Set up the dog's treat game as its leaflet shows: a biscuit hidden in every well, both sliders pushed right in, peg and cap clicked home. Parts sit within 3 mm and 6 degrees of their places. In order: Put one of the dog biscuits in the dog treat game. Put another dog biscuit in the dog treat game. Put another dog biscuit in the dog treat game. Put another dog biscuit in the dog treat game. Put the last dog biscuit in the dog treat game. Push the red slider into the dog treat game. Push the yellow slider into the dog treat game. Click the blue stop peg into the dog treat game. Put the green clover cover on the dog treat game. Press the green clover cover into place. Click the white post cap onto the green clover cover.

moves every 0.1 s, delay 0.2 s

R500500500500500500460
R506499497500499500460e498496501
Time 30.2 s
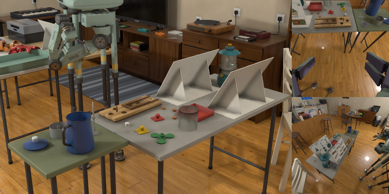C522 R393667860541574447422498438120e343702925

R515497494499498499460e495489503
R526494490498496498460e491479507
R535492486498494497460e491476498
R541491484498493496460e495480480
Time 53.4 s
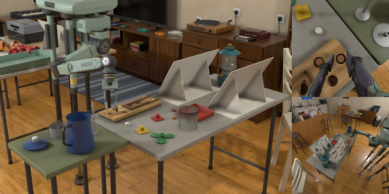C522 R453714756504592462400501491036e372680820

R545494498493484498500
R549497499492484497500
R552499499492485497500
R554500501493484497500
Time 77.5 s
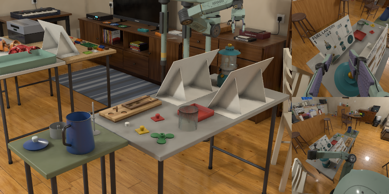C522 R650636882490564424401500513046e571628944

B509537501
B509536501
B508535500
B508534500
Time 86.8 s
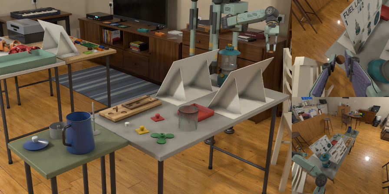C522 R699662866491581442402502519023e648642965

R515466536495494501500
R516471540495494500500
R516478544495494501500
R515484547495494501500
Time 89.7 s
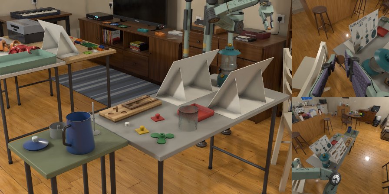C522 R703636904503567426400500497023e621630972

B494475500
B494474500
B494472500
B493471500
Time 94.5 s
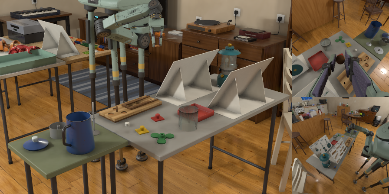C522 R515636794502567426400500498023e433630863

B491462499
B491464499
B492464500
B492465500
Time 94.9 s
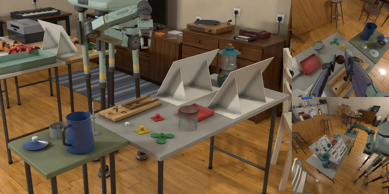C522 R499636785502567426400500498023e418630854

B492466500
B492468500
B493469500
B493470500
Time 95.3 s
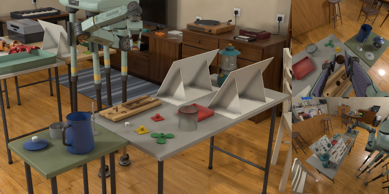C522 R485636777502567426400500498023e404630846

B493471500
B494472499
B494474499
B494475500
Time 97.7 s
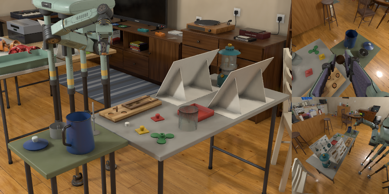C522 R447636756502567426400500498023e366630825

R508499507501498500500
R517499515502496501500
R527499523502495502500
R535500529503493502500
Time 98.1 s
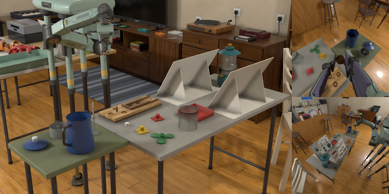C522 R449636757503568427400500496023e366630824

R538502532503492501500
R539504533502491501500
R538508533500491501500
R538513533500490501500
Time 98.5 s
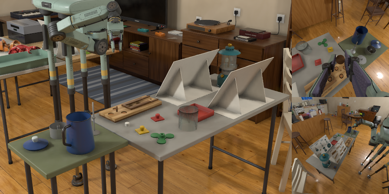C522 R464636770509570430401498485023e373626821

R535521530499489500500
R533529527499488500500
R527537522500488500500
R522544519501488500500
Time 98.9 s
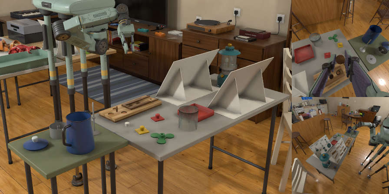C522 R480643784519569430404496471023e381624817

R515547513502489500500
R510549509504490501500
R505551505507490503500
R502554503509491504500
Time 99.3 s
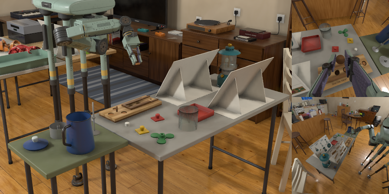C522 R489663791529571436411496455023e384631812

R500553502511492505500
R500551502512492506500
R500552501512492507500
R500551501511492507500
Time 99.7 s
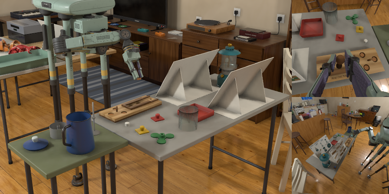C522 R490686792532581451418498443023e382643809

R499548501509492506500
R499543501507493505500
R500531501504495503500
R500521501
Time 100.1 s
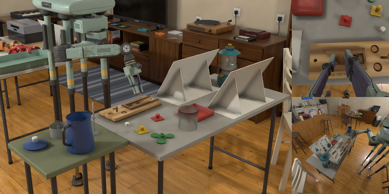C522 R490707792529590467425500434023e382654807

R500511500501499500500
hold
hold
hold
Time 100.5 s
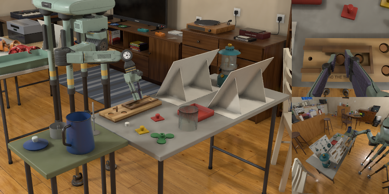C522 R490716793528592471428501431023e382659806

R500504501
R500509501
R500510500499500500500
R500508500499500500510
R500505501500500500509
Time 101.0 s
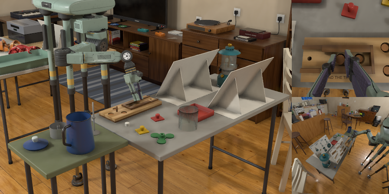C522 R490717793528592471428501431023e382660806

R500502500
hold
hold
hold
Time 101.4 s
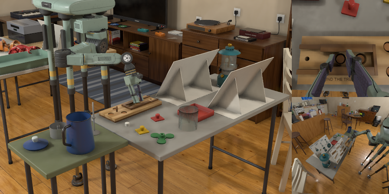C522 R490720793528591471428500431032e383661806

hold
hold
R500501500
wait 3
R500490500499501500500
R501481498498502499512
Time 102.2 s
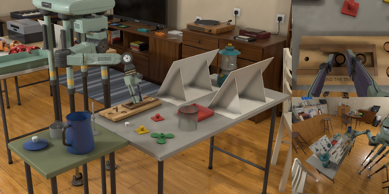C522 R490720793528591471428500431032e382662806

R508482488497503498500
R516488476496505497500
R523493467493507495500
R525496464491509494500
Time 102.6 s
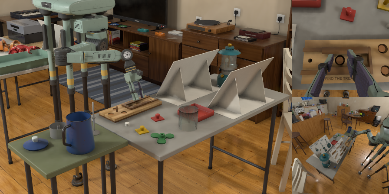C522 R491714791529590467426499433040e383659806

R526498461490510494500
R526500459490510493500
R525501461490510493500
R523502464490510493500
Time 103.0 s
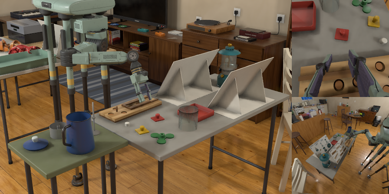C522 R502712775530583454418498443044e393660802

R521505468492508495500
R518509473494505496500
R511513483496503498500
R504513492498502498500
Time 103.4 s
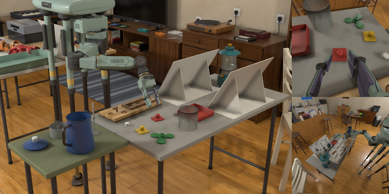C522 R512713759530574440411499455044e403664799

R501508498
R500503499499500500500
R500501500
hold
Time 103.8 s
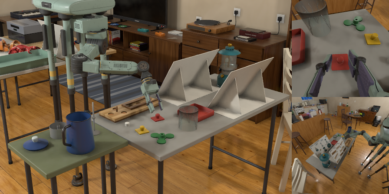C522 R515717755530571436409500458044e406668798

hold
hold
R501506499
R502512498
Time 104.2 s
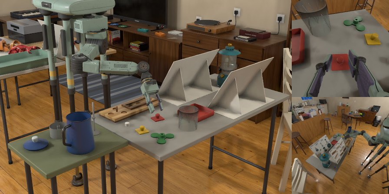C522 R515718755530571436409499458044e407668798

R502514497500500499500
R501511497
R500506499
hold
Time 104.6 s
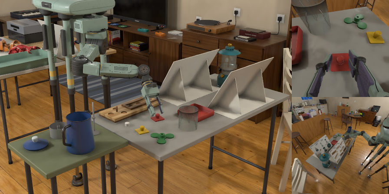C522 R516722754530571436409500458044e407670798

hold
R500500500500500500466
hold
hold
hold
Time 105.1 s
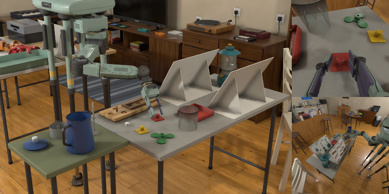C522 R516723754530570436409500458043e407671798

hold
hold
hold
hold
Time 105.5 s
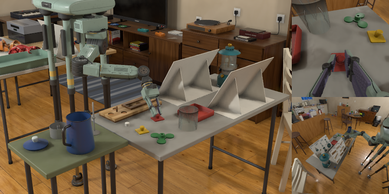C522 R516723754530570436409500458022e407671798

hold
hold
R500488500500501500500
R500475500
R499462501501502500500
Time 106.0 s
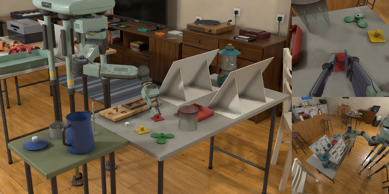C522 R515723753530571436409500458022e407671798

R494456503500504500500
R480462511500504500500
R466473519500504500500
R457483524500506500500e466486508
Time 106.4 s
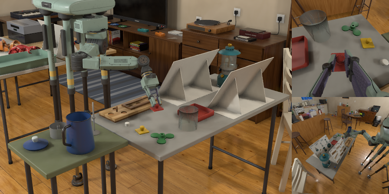C522 R514706755528570435408501461022e407664798

R454491527500508501500
R453495527500508501500
R452497527501507500500
R453499526501507500500
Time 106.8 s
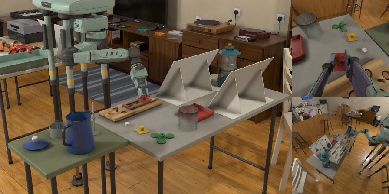C522 R495700766522570432405500470022e393658802

R457500525501506501500
R465501520500505501500
R473501515
R486501508501502500500
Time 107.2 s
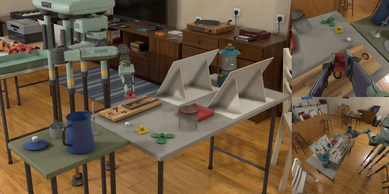C522 R476699777516570431402501478022e378658808

R495501503
hold
hold
B500500501
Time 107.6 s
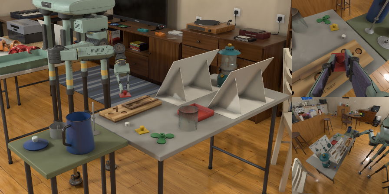C522 R471699780514571431402501481022e372658812

B500496507
B499490518
B498482531
B497474543
B497468553
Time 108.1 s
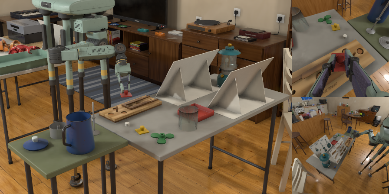C522 R473699781516571431402501478022e374658810

B498465560
B498462565
B497461567
B497461566
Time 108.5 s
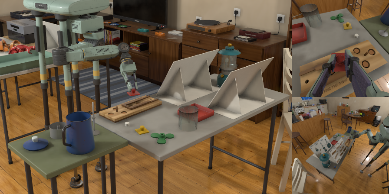C522 R484699788526571434407501464022e382658802

B498463563
B498466559
B498472550
B498477541
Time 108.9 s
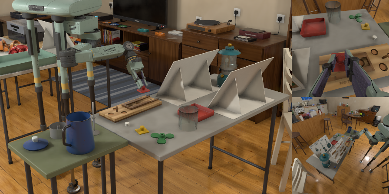C522 R498699800539571441416501446022e395658793

B498483528
B499490516
hold
hold
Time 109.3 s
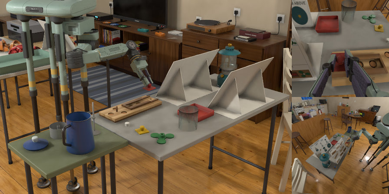C522 R505699809546571446423501436022e403658789

hold
hold
hold
hold
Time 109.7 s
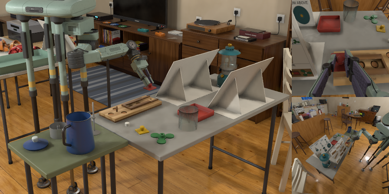C522 R505699810546571447424501435022e404658789

R500507500
R500516500
R500526500
R500529500
R500524501
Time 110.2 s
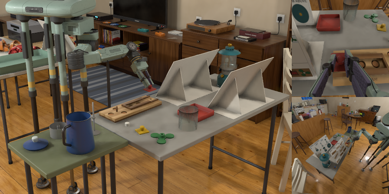C522 R505702809546571447424501435022e404660789

R500516501
R500508500
R500503500
hold
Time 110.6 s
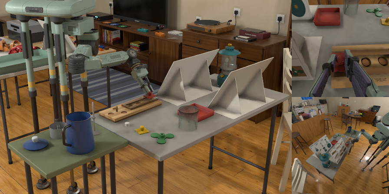C522 R505712810547571447424501435022e404665789

hold
hold
hold
R500501500
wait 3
R501500499502500503500
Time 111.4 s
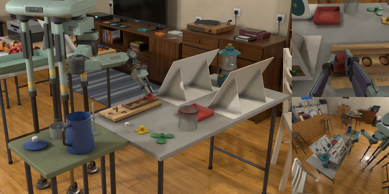C522 R505714810546571447424501435022e404666789

R502501497506499507500
R502502497507499508500
R501503499
R501503500501500501500
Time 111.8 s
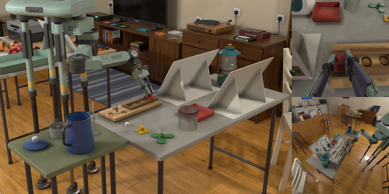C522 R506714809542576451425499434022e405665789

R502502499
R502500498
R500500499499500499500
R499501499497500497500
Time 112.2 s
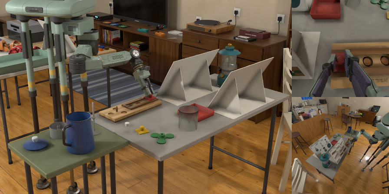C522 R507715809540578453425499434022e406665788

R498503501495500495500
R498503502494500494500
R499504502495500495500
R499504502
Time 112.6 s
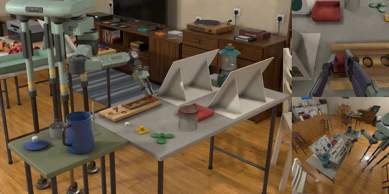C522 R506715809544574449425500434022e405666789

R499504501
R500505500
R500505500
hold
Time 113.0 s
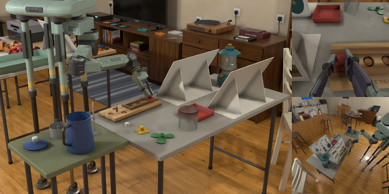C522 R506717809547570446425500434022e404667789

hold
R500499500
hold
hold
hold
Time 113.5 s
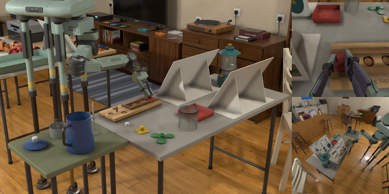C522 R506717809547570446425500434022e404668789

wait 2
R494499494
R486499487
R479499480
R472500472
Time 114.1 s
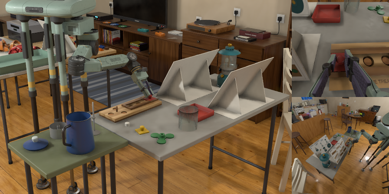C522 R505717808547570446425500434022e403667789

R474500473
R473499473
R473499473e458491514
R474499473
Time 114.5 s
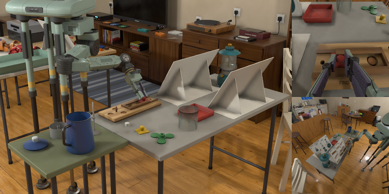C522 R495717799547571447425500434022e385666792

R476499476
R478499478
R483499483
R489499489
